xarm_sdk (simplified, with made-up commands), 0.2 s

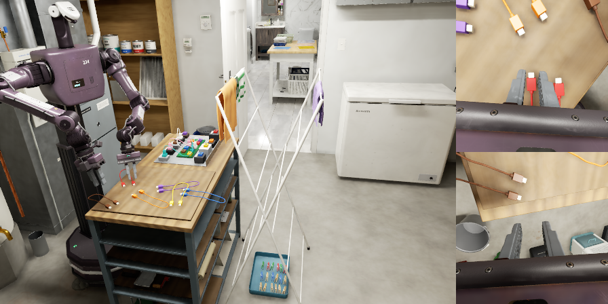R 544 -287 155, 27 7 -96, 90 34 28, 29. L 485 -74 59, 30 -24 -92, -62 -79 0, 18. Base. Camera 1687 -965 848, -52 74 -43, 83 56 -4
right.set_servo_cartesian([544.1, -286.9, 154.6, 163.6, 1.8, 110.4])
right.set_gripper_position(222)
left.set_servo_cartesian([484.7, -74.3, 59.3, -179.9, -22.7, -38.1])
left.set_gripper_position(138)
base.move(0.0, 0.0, 0.0)

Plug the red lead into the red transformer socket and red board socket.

right.set_servo_cartesian([544.2, -287.0, 154.5, 163.7, 1.9, 110.3])
left.set_servo_cartesian([481.4, -72.8, 69.1, -179.9, -22.6, -38.1])
